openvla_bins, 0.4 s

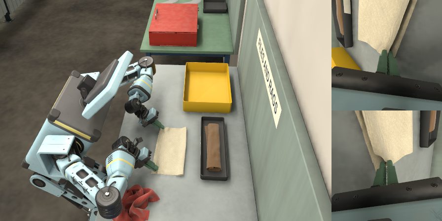R -53 281 1593, 72 57 40, 69 -51 -52, 5. L -24 93 1814, 71 57 41, -70 50 51, 2. Base. Camera 1276, -3 -76 -65

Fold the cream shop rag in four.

126 126 127 129 126 130 39 126 126 127 128 126 130 29 128 128 128
